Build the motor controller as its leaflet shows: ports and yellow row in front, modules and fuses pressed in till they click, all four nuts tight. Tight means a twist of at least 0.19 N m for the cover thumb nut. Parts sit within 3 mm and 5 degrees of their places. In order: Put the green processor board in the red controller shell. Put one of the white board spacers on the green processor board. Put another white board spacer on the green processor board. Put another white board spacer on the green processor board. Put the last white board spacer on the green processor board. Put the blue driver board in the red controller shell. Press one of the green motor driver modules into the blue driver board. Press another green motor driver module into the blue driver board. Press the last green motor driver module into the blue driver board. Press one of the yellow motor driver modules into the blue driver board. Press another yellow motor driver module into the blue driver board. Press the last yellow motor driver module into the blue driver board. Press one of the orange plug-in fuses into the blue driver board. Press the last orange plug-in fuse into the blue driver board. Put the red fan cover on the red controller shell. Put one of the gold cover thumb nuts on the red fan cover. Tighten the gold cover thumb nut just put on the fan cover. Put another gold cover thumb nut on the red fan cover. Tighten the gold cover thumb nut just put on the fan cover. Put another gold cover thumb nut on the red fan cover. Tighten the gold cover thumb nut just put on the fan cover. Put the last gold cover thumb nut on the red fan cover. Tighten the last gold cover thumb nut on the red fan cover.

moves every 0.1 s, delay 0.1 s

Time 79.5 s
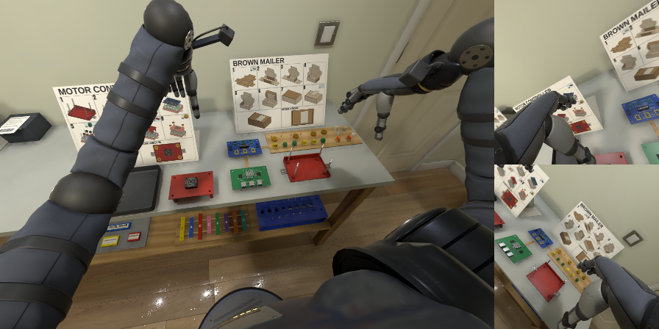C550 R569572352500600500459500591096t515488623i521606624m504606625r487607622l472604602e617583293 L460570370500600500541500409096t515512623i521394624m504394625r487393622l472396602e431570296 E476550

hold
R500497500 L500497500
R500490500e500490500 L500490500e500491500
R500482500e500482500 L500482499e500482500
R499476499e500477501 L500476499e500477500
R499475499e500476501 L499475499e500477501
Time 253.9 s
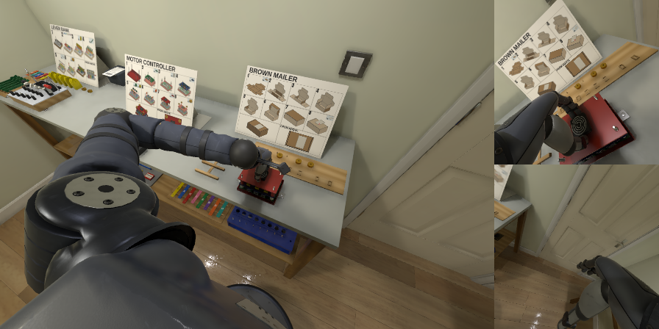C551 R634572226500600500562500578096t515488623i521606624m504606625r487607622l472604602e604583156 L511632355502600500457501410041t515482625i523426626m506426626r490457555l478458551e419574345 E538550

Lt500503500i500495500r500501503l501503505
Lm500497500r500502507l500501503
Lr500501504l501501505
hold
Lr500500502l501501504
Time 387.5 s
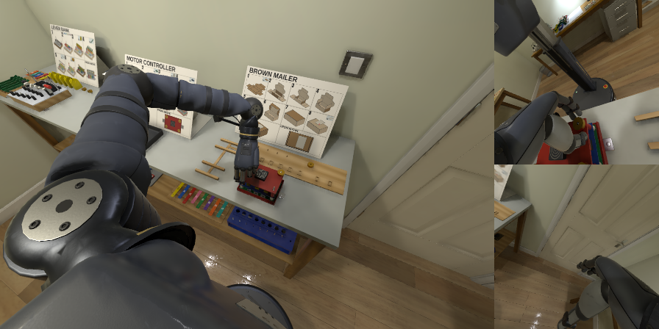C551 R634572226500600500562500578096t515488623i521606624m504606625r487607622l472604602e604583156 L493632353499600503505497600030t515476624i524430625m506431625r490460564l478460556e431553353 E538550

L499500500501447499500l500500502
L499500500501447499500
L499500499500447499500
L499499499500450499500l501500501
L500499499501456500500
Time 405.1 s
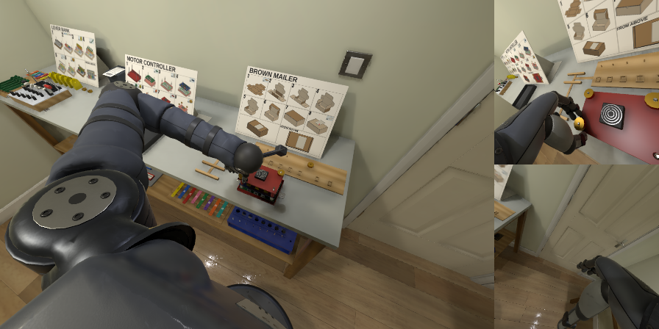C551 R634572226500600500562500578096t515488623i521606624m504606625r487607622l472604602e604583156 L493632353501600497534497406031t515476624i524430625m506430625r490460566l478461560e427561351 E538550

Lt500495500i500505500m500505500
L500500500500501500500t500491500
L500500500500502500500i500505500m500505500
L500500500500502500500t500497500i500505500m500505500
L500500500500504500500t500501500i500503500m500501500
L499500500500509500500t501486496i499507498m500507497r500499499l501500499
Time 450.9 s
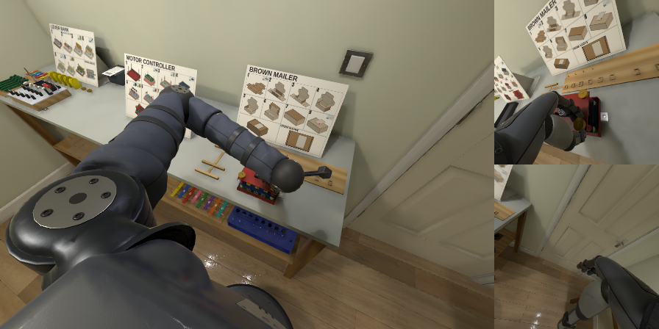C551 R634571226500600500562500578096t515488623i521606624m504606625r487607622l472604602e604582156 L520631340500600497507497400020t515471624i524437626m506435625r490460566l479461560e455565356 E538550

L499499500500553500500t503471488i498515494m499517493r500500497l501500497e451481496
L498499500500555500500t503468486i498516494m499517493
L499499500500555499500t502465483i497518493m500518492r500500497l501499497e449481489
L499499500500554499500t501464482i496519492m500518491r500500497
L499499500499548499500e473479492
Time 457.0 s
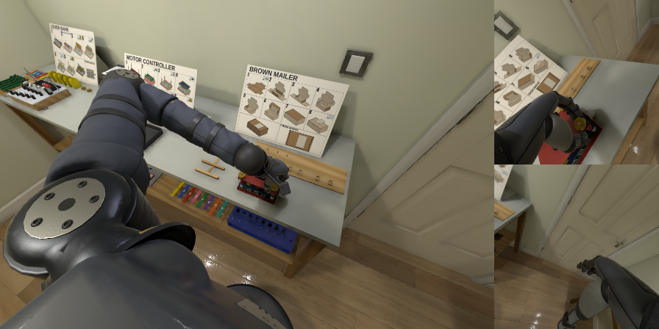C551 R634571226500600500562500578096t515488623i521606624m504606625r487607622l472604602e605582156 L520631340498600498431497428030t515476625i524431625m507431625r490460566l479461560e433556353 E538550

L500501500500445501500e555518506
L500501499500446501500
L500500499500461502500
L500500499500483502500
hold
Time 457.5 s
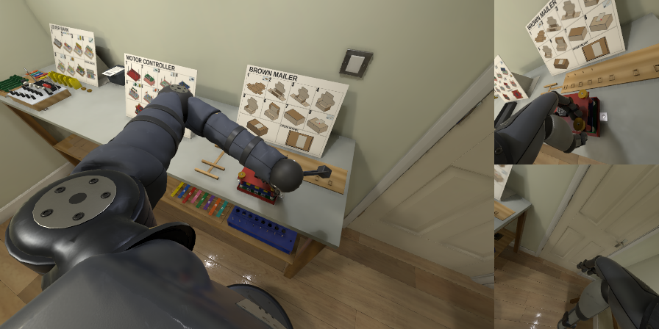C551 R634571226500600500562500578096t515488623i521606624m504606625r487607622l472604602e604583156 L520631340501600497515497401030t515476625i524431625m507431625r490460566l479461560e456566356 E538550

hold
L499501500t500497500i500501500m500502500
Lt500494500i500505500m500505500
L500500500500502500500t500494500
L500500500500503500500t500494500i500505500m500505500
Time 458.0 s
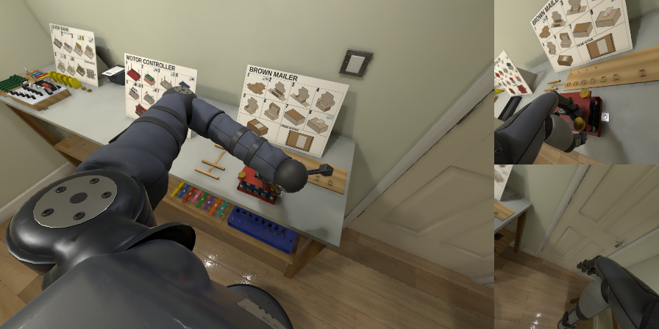C551 R634571226500600500562500578096t515488623i521606624m504606625r487607622l472604602e604583156 L520631340500600497518497402026t515474625i524432625m506433625r490460566l479461560e457566356 E538550

L500500500500504500500t500495500i500505500m500501500
L500500500500508500500t500492498i500503499m500504499
L500500500500525500500t502477491i498510496m499511495r500500498l500500498e481488501
L499500500500544500500t504465484i497516494m499517492r500500497
L499499500500553500500t503470487i498513495m499515493l501500497e451479497
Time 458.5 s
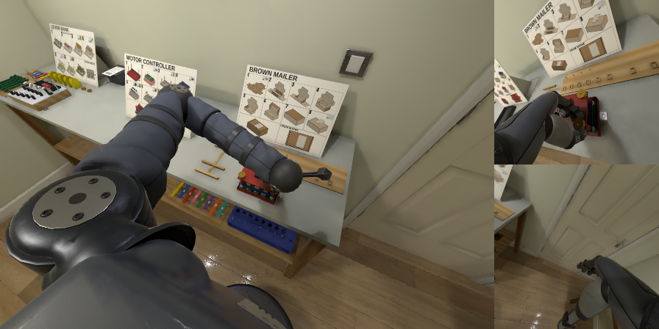C551 R634571226500600500562500578096t515488623i521606624m504606625r487607622l472604602e604583156 L520631340500600497499497400017t516469625i524437625m506436625r490460566l479461559e453564356 E538550

L499499501500555499500t503466484i498516494m499517492r500500497l501499497
L499499501500555499500t501466483i498517494r500500497
L499499501500554499500r500500497l500500498e458481488
L500499501500548499500t500468484i497516494r500500497l500500498
Re500499500 L500499501499542499500t499469486m501516493l500500498e488478496
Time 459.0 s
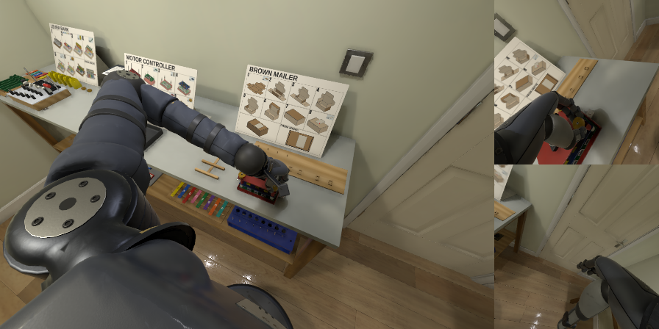C551 R634571226500600500562500578096t515488623i521606624m504606625r487607622l472604602e605583156 L520631339497600498416496445015t518467624i524437625m504437625r490460561l479460555e429555352 E538550

L500499501499537500500t499471487i497515495m501515493r500499497l500499498
L501499501500532500500t498472488i498515495l500499498
L501499501500527499500t498473488i498514495m500514493e513477503
L500499502500524499500t498474489i498513495m500513494r499499498l500499498e509487502
L501499502500524500500t498475490i498511496e505501502
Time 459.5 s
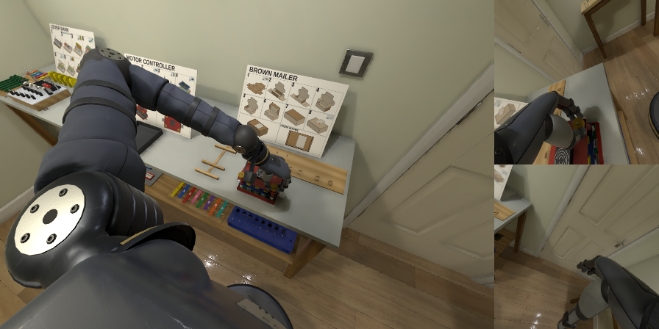C551 R634572226500600500562500578096t515488623i521606624m504606625r487607622l472604602e604583156 L520632339497600500400497507015t516468624i524438625m505436625r491459558l479460552e429544352 E538550

L501499502500527500500m500513495r499499499l500499499e499519501
L501499502500531500500i498512496r500498499e501526502
L501499502500534500500t498474489
L501499501499540500500
L502499501499548500500t498473489i498513496m500514494
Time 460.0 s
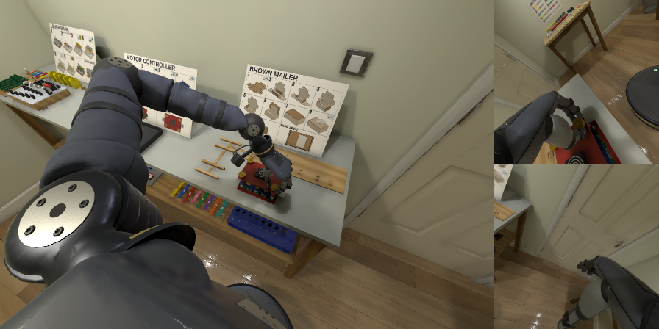C551 R634571226500600500562500578096t515488623i521606624m504606625r487607622l472604602e605582156 L520631340497600502417497556016t516468624i523437625m505436625r490457556l478458551e431550353 E538550

L502499501500553500500t499472488i498513495m500515493e540508509
L502499500500555500500
L502499500500555500500e549501506
L502499499500555500500
L502498499500555501500t499471487i498513495e548497501
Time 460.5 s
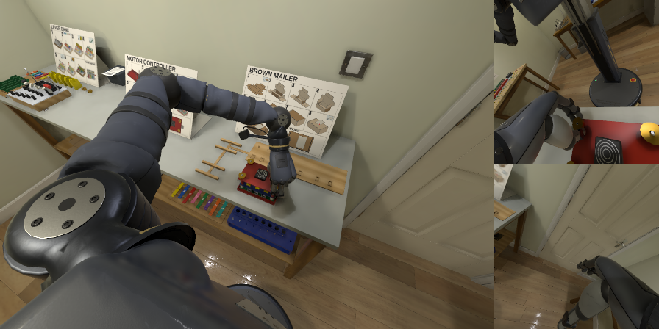C551 R634572226500600500562500578096t515488623i521606624m504606625r487607622l472604602e604583156 L520632340501600503496497600016t515468624i523438625m506436625r490457556l478458551e451555357 E538550

Re500498498 L502499498501555501500t499470487i498514495m500516493
L502498498501555501500
L501498498501555501500
L501499498500555501500
L501499498500556501500e521492496
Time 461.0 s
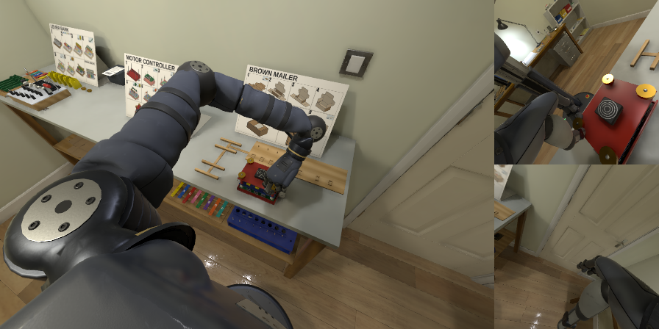C551 R634571226500600500562500578096t515488623i521606624m504606625r487607622l472604602e604582156 L520631340503600501582497557016t515468624i523438625m506436625r490457556l478458551e471552356 E538550

L501498497501544500500t499472488i498512496m499515493
L500498497501522500500
hold
hold
Lt499473489
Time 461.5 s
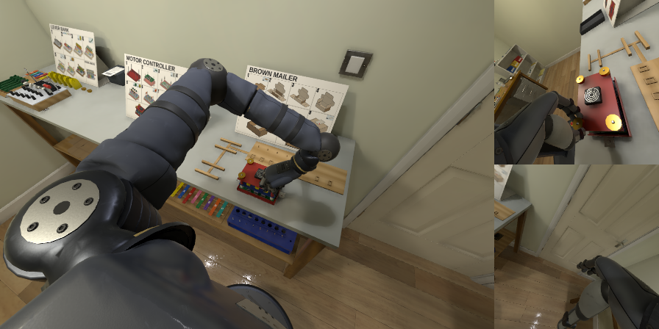C551 R634572226500600500562500578096t515488623i521606624m504606625r487607622l472604602e604583155 L521632340503600499600497501016t515468624i524438625m506436625r490457556l478458551e477550354 E538550

Lt499486495i499506498m500508497
L500498498501499500500t499500500i500501500m500501500
L500498498501497500500t500501500i500498500m500499500
L500498498500494500500t500502500i500497500m500497500
L500499499500482500500t500503500i500496500m500496500
L500500500500464500500t500506500i500495500m500495500r500501502l500501501e491505503
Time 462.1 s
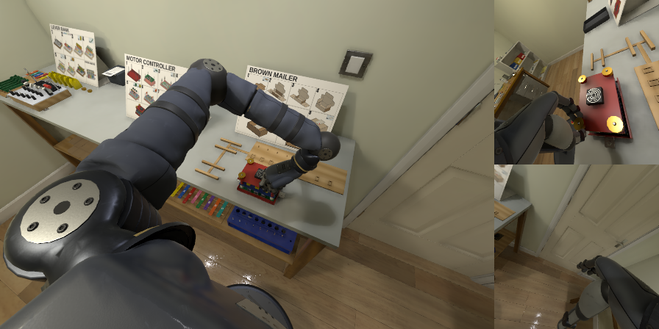C551 R634572226500600500562500578096t515488623i521606624m504606625r487607622l472604602e604583156 L521632340503600500600497508022t515471624i524434625m506433625r490457556l478458551e476551355 E538550

L500500501500450500500i500495500m500498500r500503503l501503503
L499499501500446500500r500502506l501502505
L499500501500446500500t500501500i499500500r500501504e470506504
L499500500499446500500i500501500r500500503l500500502
L499500500499445500500r500500502l500500503e461502503
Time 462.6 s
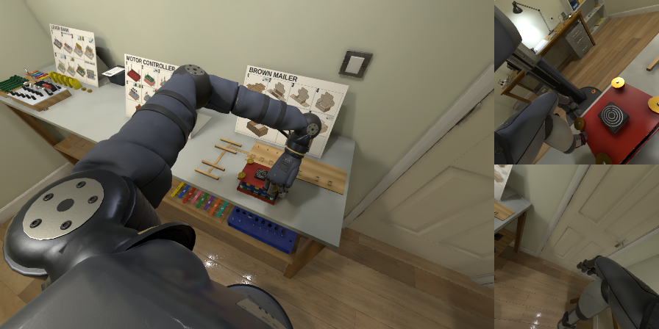C551 R634572226500600500562500578096t515488623i521606624m504606625r487607622l472604602e604583156 L521632340502600503554497584031t515476624i524430625m506431626r490459561l479461556e466555356 E538550

L499501500500445500500r500500502
L500499501500446500500r500500502l500500503e454498498
L499498501500446499500r500500502
L498500500500446499500r500500502
L498500499500445499500r500500502e457492491
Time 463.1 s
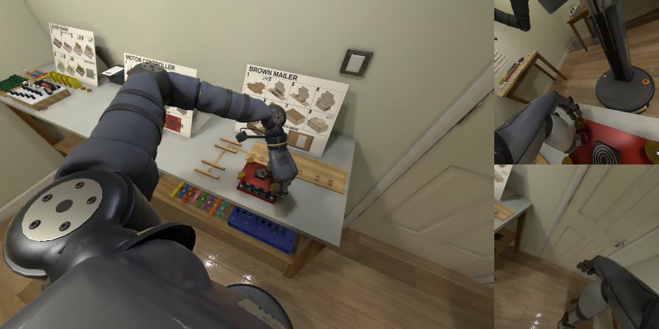C551 R634571226500600500562500578096t515488623i521606624m504606625r487607622l472604602e604582156 L520631340498600503458497591030t515476624i524430625m506431626r490460564l478461559e444553356 E538550

L499500499500451499500
L500500499500461499500e479485493
L500500499501467500500
L500499500501470500500
L500500499500471500500e488501496
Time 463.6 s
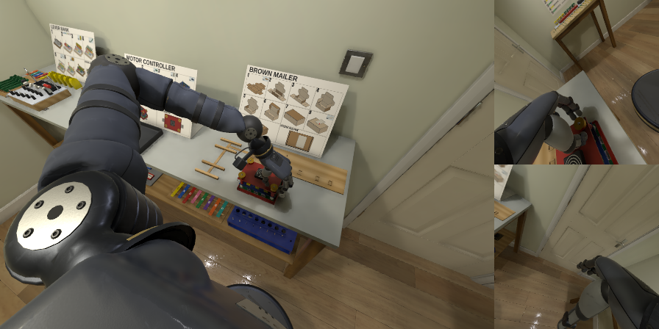C551 R634572226500600500562500578096t515488623i521606624m504606625r487607622l472604602e604582156 L520631340497600501406497535030t515476624i524430625m506431626r490460566l478461559e429548352 E538550

L500500499499471500500
L499500499500471500500
L500499500500470500500
L500500500500466500500
L500500500500461500500
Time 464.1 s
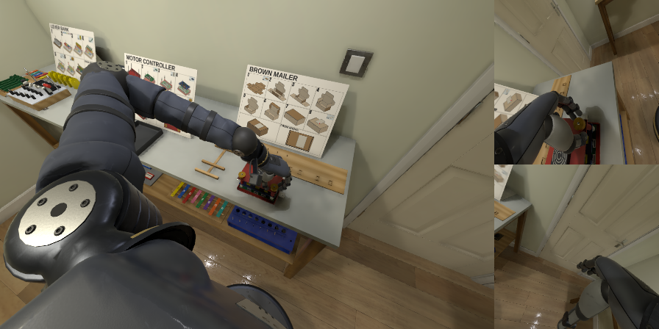C551 R634571226500600500562500578096t515488623i521606624m504606625r487607622l472604602e604582156 L520631340497600499402496482030t515476624i524430625m506431626r490460566l478461559e425550351 E538550

L501500500501456500500
L501499500501451500500e530515510
L501500500501447500500
L501500500501445500500e552517511
L501501499500445500500
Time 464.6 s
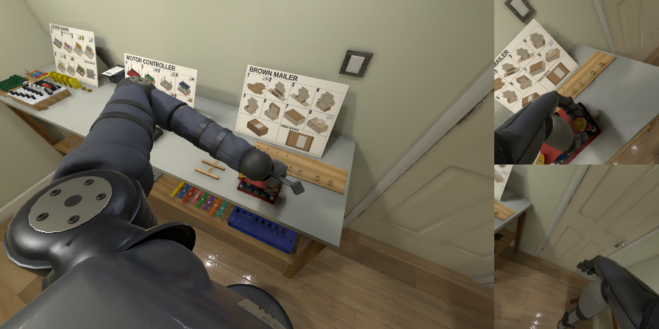C551 R634571226500600500562500578096t515488623i521606624m504606625r487607622l472604602e604582156 L520631340499600497450497413030t515476624i524430625m506431626r490460566l478461559e435560354 E538550

L500500500500445501500e552521503
L499501499500456502500
L500501499500477502500
L500501499500493501500
hold
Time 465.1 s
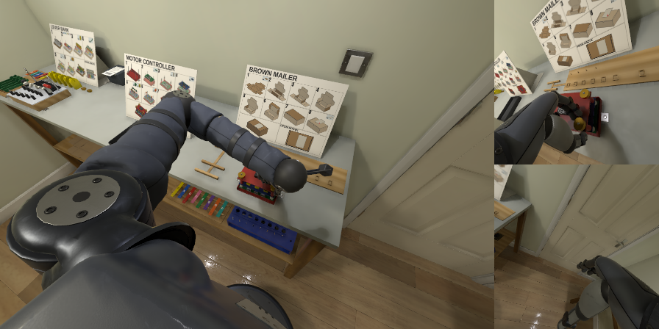C551 R634571226500600500562500578096t515488623i521606624m504606625r487607622l472604602e604582156 L520631340501600497519497402030t515476624i524430625m506431626r490460566l478461559e456569355 E538550

hold
Lt500495500i500507500m500505500
L500500500500501500500i500510500
L500500500500502500500t500495500i500504500m500506500
L500500500500503500500t500495500i499499500m500506500
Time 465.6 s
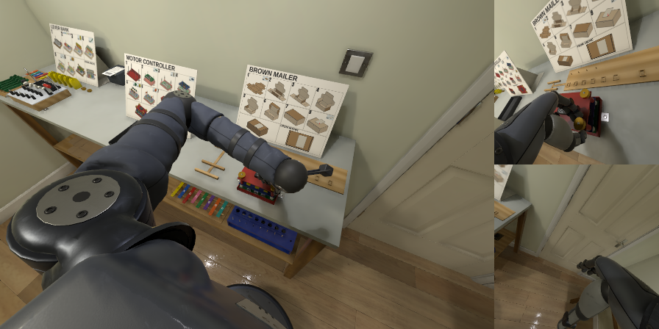C551 R634571226500600500562500578096t515488623i521606624m504606625r487607622l472604602e604582156 L520631340501600498518497402022t515472624i524436626m506434626r490460566l478461559e456569355 E538550

L500500500500504500500m500501500
L500500500500508500500t500494498i499505499m500504498
L500500500500525500500t502479493i499513497m499511495r500500498l501500498e480486502
L500500500500544500500t502472489i498516495m499515493r500500497
L499499500500553500500t502473489l501499497
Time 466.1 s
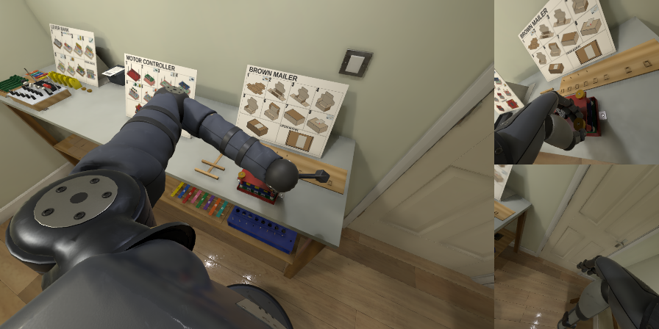C551 R634571226500600500562500578096t515488623i521606624m504606625r487607622l472604602e604582156 L520631340499600497491497400017t516469624i524438625m506437625r490460565l479461558e452566356 E538550

L499499500499555500500t503470487i498514495m500516493r500500497e447480492
L500499500499555500500t503468486i497516494m500516492r500500497l501500498
L500499500500553499500t503466484i497518493m500518491l500500498
L500499500500548499500r500500497l500500498e474480492
L500499500499542499500t502469486i497517494m500516493l500500498
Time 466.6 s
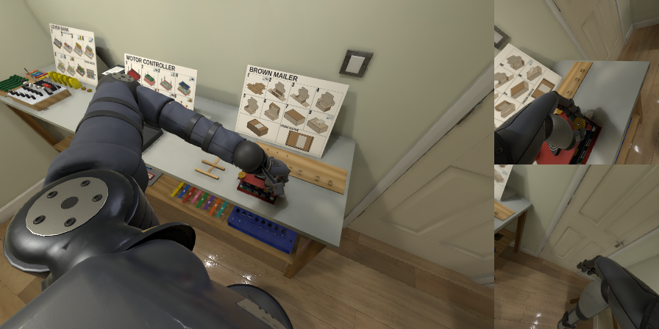C551 R634571226500600500562500578096t515488623i521606624m504606625r487607622l472604602e604582156 L520631339497600499412497453015t516468624i524438625m505438625r490460561l479460555e428557352 E538550

Re500501500 L500499500499537499500t502472487i497516494r500499497l500499498e498478499
L500499500500533499500t502473489i497515495m500514494l500499498
L500499500500529500500t501475490i497514495
L501499501500527500500t501480493i497511496m501511495r499499498l500499498e509492503
L501499501500528500500t500485495i498509497m501509496e504507502
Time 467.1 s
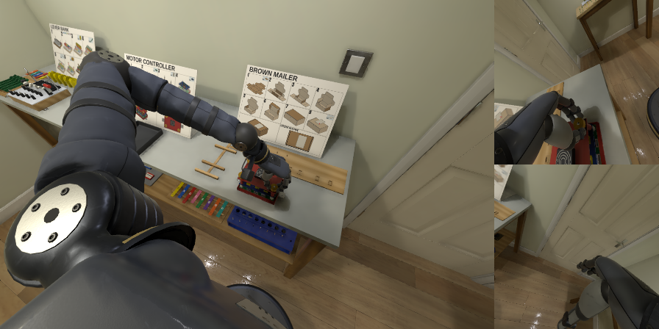C551 R634571226500600500562500578096t515488623i521606624m504606625r487607622l472604602e604582156 L520631340497600500401497513015t516468624i524438625m505438625r490459557l479459552e427546351 E538550

Re500500500 L500499501500531500500e504517502
L500499501500534500500t500481493i498510497m500510496r500498499
L500499500500537500500t500475491i498513496m500513495
L500499500500544500500t501473489i497515495m500514494r500499500
L501499500500551500500t501472488i497516494m500515493
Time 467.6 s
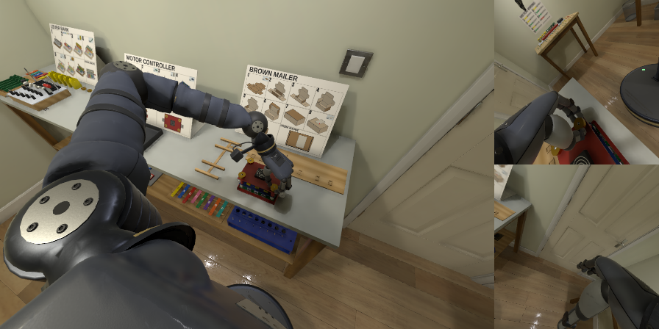C551 R634571226500600500562500578096t515488623i521606624m504606625r487607622l472604602e604582156 L520631340498600502426497567016t516468624i524437625m506437626r490457556l478458551e432551353 E538550

L501499500500555500500t501473489e544506509
L501499500500555500500
L500499499500555501500e547502504
L500499499501556501500t501475490i497514495m499514494
L500499499501556501500e545496500
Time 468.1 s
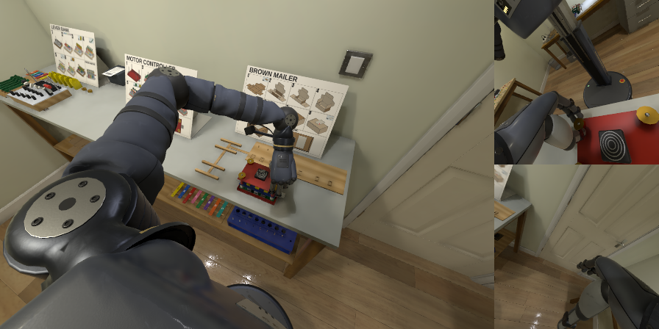C551 R634573226500600500562500578096t515488623i521606624m504606625r487607622l472604602e604584156 L520633340501600502515498599016t516468624i524438625m506437625r490457556l478458551e452557357 E538550

L500499499501555501500t501476491m500512495
L501499499501555501500t500477491i498513496e536495496
L501499499501556501500
L500499499501556500500e526491496
L500499499501552500500t500478492
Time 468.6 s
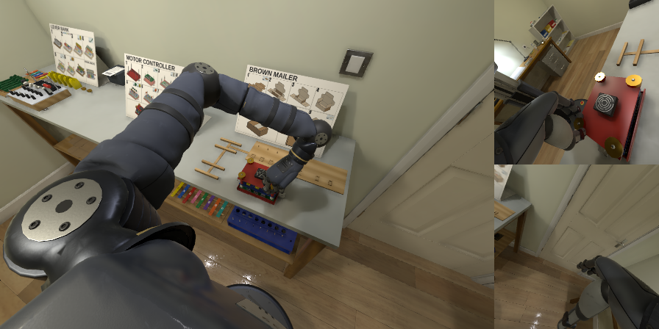C551 R634571226500600500562500578096t515488623i521606624m504606625r487607622l472604602e604582156 L521631340503600501592497540016t516469624i524438626m506438626r490457556l478458551e472553356 E538550

L500499500501533501500t500479492i497512495m500511495
Lt500479493i497512496
Lt500480493
Lt500478492
L501499499t500485495i499508497m500508497
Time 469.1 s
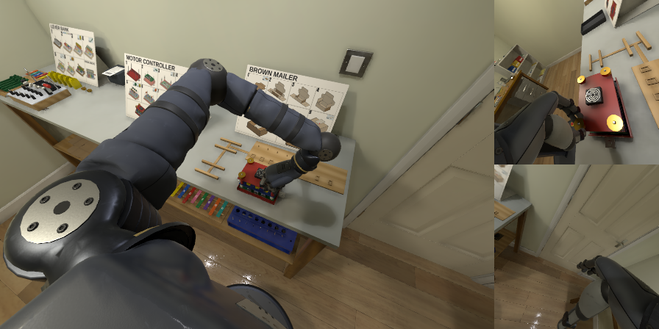C551 R634571226500600500562500578096t515488623i521606624m504606625r487607622l472604602e604582156 L520631340503600500600497502016t516469624i524438625m507437626r490457556l478458551e477551355 E538550

Lt500495499i500503499m500503499
L501499500500498500500t500501500i500499500m500499500
L500499500500496500500t500502500i499498500m500498500
L500499500500491500500t500503500i499497500m500497500
L500500500500474500500t500504500i499496500m500497500e492502502
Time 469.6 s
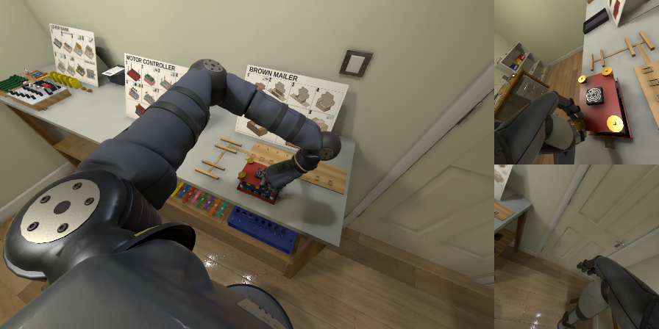C551 R634571226500600500562500578096t515488623i521606624m504606625r487607622l472604602e604582156 L521631340503600500600497506021t516471624i524435626m507434626r490457556l478458551e477551355 E538550

L500500500500457500500t500505500i500495500m500495499r500502504l500501503
L500500501500449500500m500497499r500501504
L499500501500447500500i500499500r500502507l501502506e474507504
L499500501500447499500l500501503
L499500500500447499500r500500504e462503503
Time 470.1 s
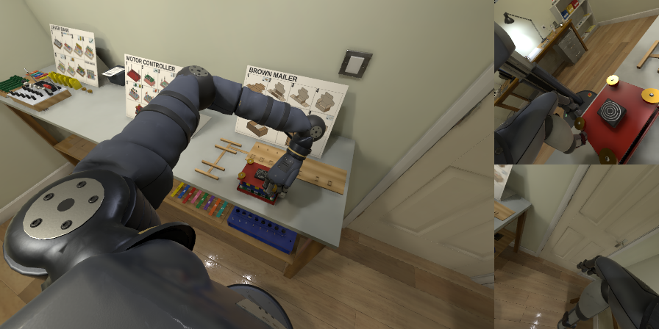C551 R634573226500600500562500578096t515488623i521606624m504606625r487607622l472604602e604583156 L521632340501600502564497577031t516476624i524430626m507430625r490459561l479460555e468556356 E538550

L499501500499447500500t499500500r500500502l500500502
L499500501499447500500r500500502e458498500
L499500501500447499500
L499499500501447499500r500500502l500500502
L499499500500447499500e456494492
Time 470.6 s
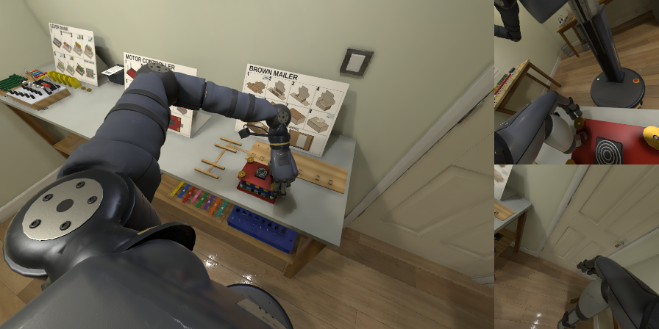C551 R634570226500600500562500578096t515488623i521606624m504606625r487607622l472604602e604582156 L520630340499600503471497596030t515476624i524431626m507430625r490459565l478460558e447554356 E538550

L499500499500449499500
L499500499500455499500l501500501
Re500500500 L499500499500462500500e479487493
L500500500501465500500
L500500499500468500500e488492496
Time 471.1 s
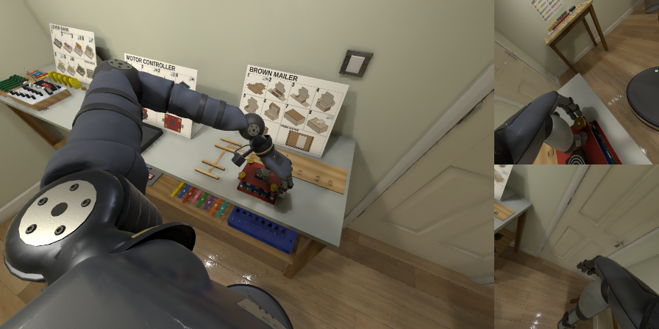C551 R634571226500600500562500578096t515488623i521606624m504606625r487607622l472604602e604582156 L520631340497600501410496543030t515476624i524431626m507430625r490459566l479461560e430550353 E538550

L500499498500470499500
L499500499500470499500
L499500499500469500500
L500500499500467500500
L501499500500464500500
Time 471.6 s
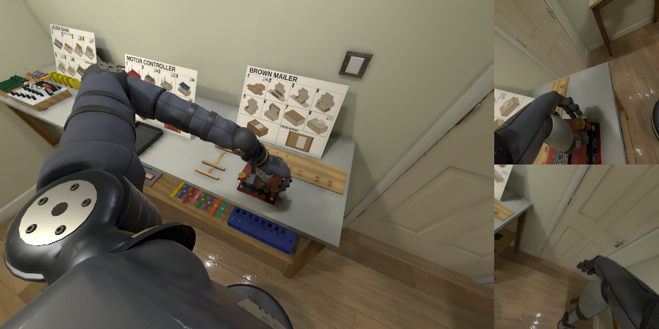C551 R634572226500600500562500578096t515488623i521606624m504606625r487607622l472604602e604583156 L520632340497600499401497488030t515476624i524431626m507430625r490459566l479461560e425551351 E538550

L501499501500460500500
L501500501501453500500
L501500500501448500500e536516512
L501500500500447500500
L501500500500447501500
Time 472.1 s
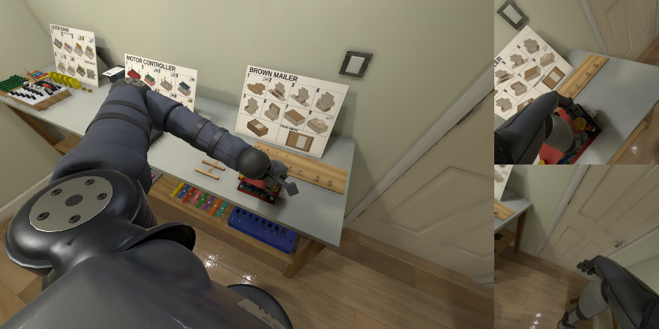C551 R634571226500600500562500578096t515488623i521606624m504606625r487607622l472604602e604582156 L520631340499600497441497419030t515476624i524431626m507430625r490459566l479461560e432559353 E538550

L500501499500446501500e553519506
L500501499501456501500
L500500500501477502500
L499500500
hold
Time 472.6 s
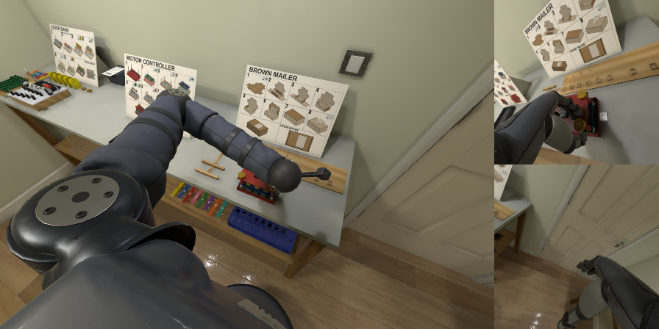C551 R634571226500600500562500578096t515488623i521606624m504606625r487607622l472604602e604582156 L520631340500600498507498400030t515476624i524431626m507430625r490459566l479461560e453568356 E538550

hold
hold
Lt500497500i500504500m500503500
L500500500500501500500t500495500i500506500m500510500
L500500500i500506500m500505500
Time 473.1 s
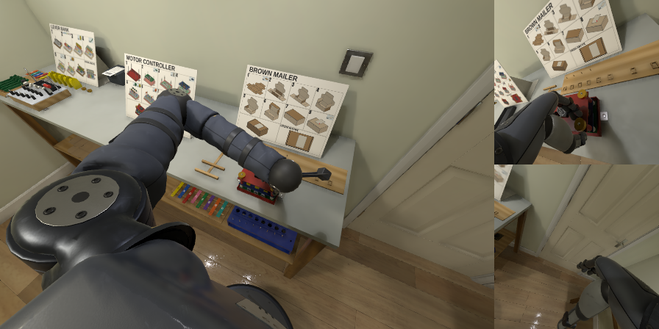C551 R634571226500600500562500578096t515488623i521606624m504606625r487607622l472604602e604582156 L520631340500600497506497400028t515475624i524432626m507432625r490459566l479461560e453568356 E538550

L500500500500502500500t500496500i500506500m500505500
L500500499499504500500t500499500i500502500m499500500
L500500499499509500500t501486496i499508497m499508497r500500498l500500499
L500500500500526500500t503471489i497515494m499515493r500500497l500500497
L500500500500544499500t505462481i496521491m499521489e460483497
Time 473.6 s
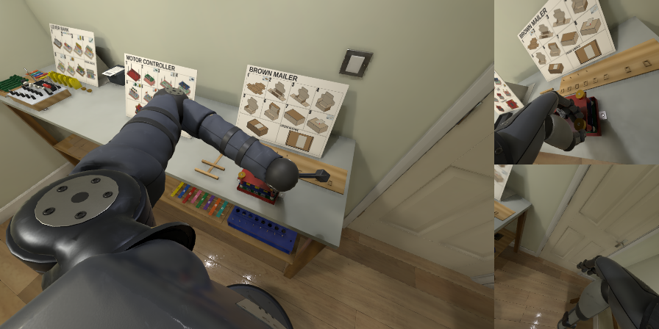C551 R634571226500600500562500578096t515488623i521606624m504606625r487607622l472604602e604582156 L520631340499600497494497400018t515470624i524437625m506437625r490459566l479460559e452567355 E538550

L499499500500552499500i497519492m499520490r500500497
L499499500500554499500t504463482i497520492r500500497l501499498
L499499501500554499500i497521491m502517492l501499498e456480488
L500499501500552500500t502466484i497521492m504514494r500500497l501499498
L500499501500545500500t501469486i498521492m504513494l500500498e482478495
